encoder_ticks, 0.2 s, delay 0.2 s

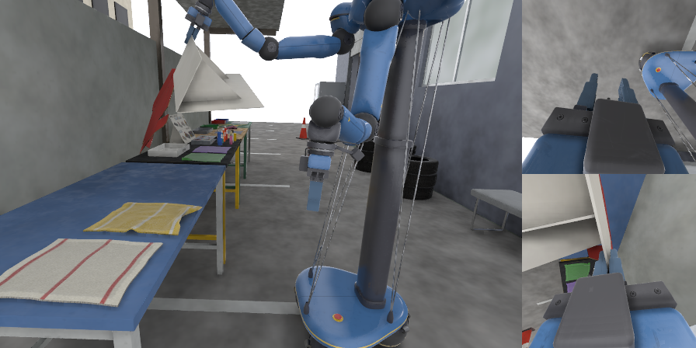R joints -14 75 62 -11 -110 -104, 769 -81 1457, 46 -7 -88, 83 38 41, 7. L joints 53 8 99 1 -101 -67, 336 553 986, 7 7 -99, -23 -97 -9, 40. Torso joints 841. Base. Camera 488 1200 1232, -3 -97 -26, -100 2 3
1883,2904,2750,1918,792,870,7,2656,2136,3178,2060,897,1287,40,841,0,0,2048

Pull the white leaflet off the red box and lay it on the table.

1896,2902,2758,1990,792,971,1,2656,2135,3179,2060,897,1286,40,841,0,0,2048
